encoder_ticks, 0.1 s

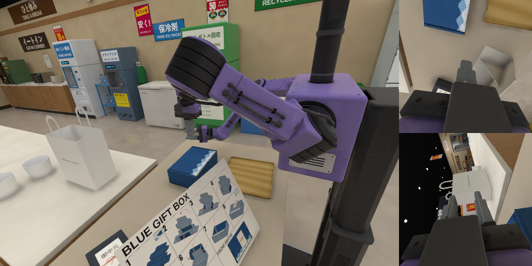R joints 85 35 50 87 -66 60 44, 679 -133 161, 92 38 0, 0 0 -100, 35. L joints 136 33 54 105 -29 -90 -5, 471 128 322, 0 0 -100, -100 -6 0, 0. Torso joints 813. Base. Camera 77 686 637, 48 -77 -43, -86 -50 -9
3019,2444,2620,3034,1298,2729,2551,35,3591,2425,2658,3242,1720,1027,1991,0,813,0,0,2048

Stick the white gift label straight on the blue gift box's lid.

3018,2443,2620,3035,1300,2730,2548,35,3592,2428,2657,3245,1719,1028,1991,0,813,-2,0,2085
